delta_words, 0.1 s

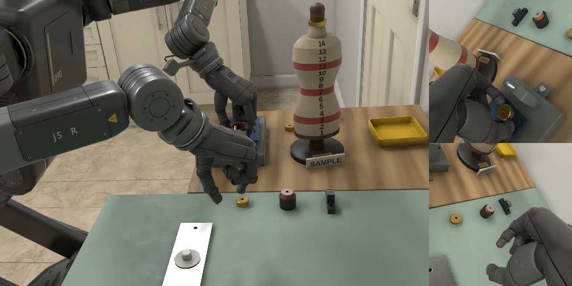R -20 415 600, 0 100 1, 88 0 47, 15, tips 15 26 124, 15 68 126, 7 43 74, -10 40 66, -21 39 60. L 4 459 880, 0 100 1, -89 -1 45, 13, tips 15 -27 124, 15 -67 125, 6 -44 71, -10 -41 63, -21 -39 57. Base. Camera 518, -5 48 88, 99 10 0

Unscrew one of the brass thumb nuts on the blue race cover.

R near 1 open 1t500500500i500500500m500500500r500500500l500500500 L up 1 near 1 cw 25 close 2t500498500i500503500m500501504r500500503l500500502 B500500500
